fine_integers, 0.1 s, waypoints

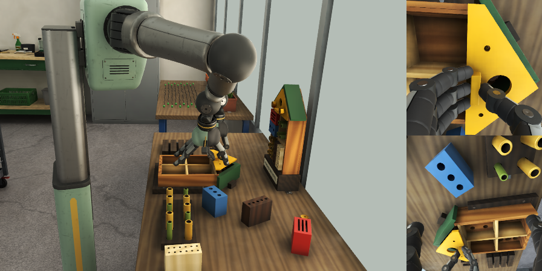R 313 -197 182, 10 30 -95, -94 33 1, 126, tips 0 -75 145, 23 95 135, 0 74 147, -23 95 135. L 438 -2 112, 1 1 -100, 96 -29 1, 6, tips 0 14 145, 23 -11 146, 0 -11 146, -23 -10 147. Base. Camera -92 -1209 659, 34 88 -33, 94 -35 4
31272,-19698,18208,-16604,23458,2722,12610,0,-7537,14503,2303,9548,13523,0,7398,14652,-2303,9547,13524,43790,-166,11234,25266,18662,168,647,0,1353,14505,2303,-1058,14645,0,-1064,14605,-2303,-975,14656,0,0,0

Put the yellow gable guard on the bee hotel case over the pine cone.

31270,-19713,18206,-16769,23378,2706,12610,0,-7522,14511,2303,9949,13162,0,7388,14651,-2303,9949,13162,43744,-193,10225,25105,18863,100,0,0,-981,13329,2303,139,14162,0,-65,14219,-2303,291,14077,3,34,0
